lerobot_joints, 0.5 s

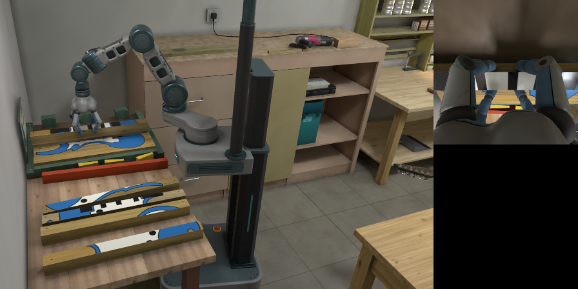R joints 48 -49 22 104 0 54 -147, 557 -112 931, 0 0 -100, -86 52 0, 61, tips 0 -40 156, 40 0 157, 0 41 157, -41 0 157. Torso joints 590. Base. Camera 285 1529 1770, -17 -86 -49, -99 16 6
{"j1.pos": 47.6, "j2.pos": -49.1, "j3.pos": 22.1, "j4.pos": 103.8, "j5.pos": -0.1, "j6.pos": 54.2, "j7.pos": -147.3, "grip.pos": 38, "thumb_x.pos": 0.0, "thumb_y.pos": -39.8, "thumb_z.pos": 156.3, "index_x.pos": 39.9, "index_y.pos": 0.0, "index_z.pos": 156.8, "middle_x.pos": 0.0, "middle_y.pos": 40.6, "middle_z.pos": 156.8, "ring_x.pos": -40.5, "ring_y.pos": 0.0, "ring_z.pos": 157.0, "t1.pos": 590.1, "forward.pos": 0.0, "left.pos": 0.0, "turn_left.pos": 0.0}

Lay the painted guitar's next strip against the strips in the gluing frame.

{"j1.pos": 49.1, "j2.pos": -45.5, "j3.pos": 24.6, "j4.pos": 99.8, "j5.pos": 0.4, "j6.pos": 55.6, "j7.pos": -152.7, "grip.pos": 29, "thumb_x.pos": 0.0, "thumb_y.pos": -14.7, "thumb_z.pos": 146.4, "index_x.pos": 1.7, "index_y.pos": 0.0, "index_z.pos": 138.4, "middle_x.pos": 0.0, "middle_y.pos": 2.1, "middle_z.pos": 138.6, "ring_x.pos": -1.4, "ring_y.pos": 0.0, "ring_z.pos": 138.0, "t1.pos": 590.2, "forward.pos": 0.0, "left.pos": 0.0, "turn_left.pos": 0.0}
